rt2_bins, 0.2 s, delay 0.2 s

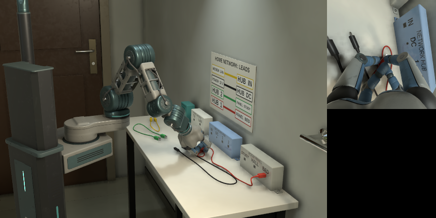R 389 -400 19, 69 -1 -73, 13 -98 13, 17, tips 0 -18 157, 22 0 158, 0 18 157, 12 0 137. Base. Camera -942 -1349 666, 72 63 -28, 66 -75 0

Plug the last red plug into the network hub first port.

0 128 128 128 128 128 128 255 128 130 128 128 128 128 128 128 128 128 128 128 128 128 128
